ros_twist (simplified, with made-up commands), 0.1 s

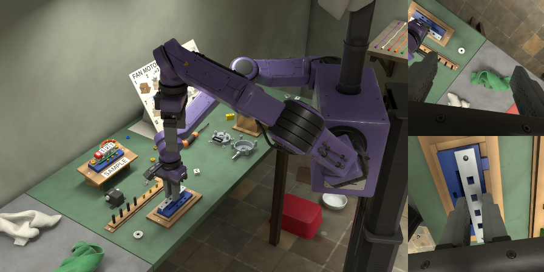R 555 46 873, -1 0 -100, 90 -43 -1, 19. L 488 235 1239, 0 0 -100, 0 100 0, 94. Base. Camera 254 1236 1916, 13 -82 -55, -99 -15 -1

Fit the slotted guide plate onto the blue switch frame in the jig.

right_twist: {linear: {x: -0.002, y: 0.001, z: -0.021}, angular: {x: 0.00, y: 0.00, z: 0.00}}
right_gripper: {position: 0.000}
left_twist: {linear: {x: 0.000, y: 0.000, z: 0.000}, angular: {x: 0.00, y: 0.00, z: 0.00}}
left_gripper: {position: 0.094}
cmd_vel: {linear: {x: 0.000, y: 0.000}, angular: {z: 0.00}}
